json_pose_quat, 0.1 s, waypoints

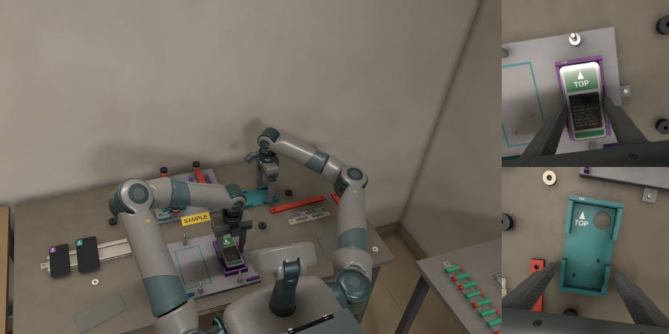R 709 -280 38, 0 0 -100, 100 -8 0, 105. L 454 -27 56, 0 1 -100, -8 -100 -1, 64. Base. Camera -544 415 1379, 68 -34 -65, -41 -91 5
{"right": {"position": [0.709, -0.280, 0.038], "rotation": [0.001, -0.735, -0.678, 0.001], "gripper": 0.105}, "left": {"position": [0.454, -0.027, 0.056], "rotation": [0.003, -0.999, 0.041, 0.001], "gripper": 0.064}, "base": [0.000, 0.000, 0.000]}

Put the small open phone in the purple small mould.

{"right": {"position": [0.709, -0.280, 0.036]}, "left": {"position": [0.453, -0.026, 0.054], "rotation": [-0.001, -0.999, 0.046, -0.002], "gripper": 0.056}, "base": [0.000, 0.001, 0.000]}
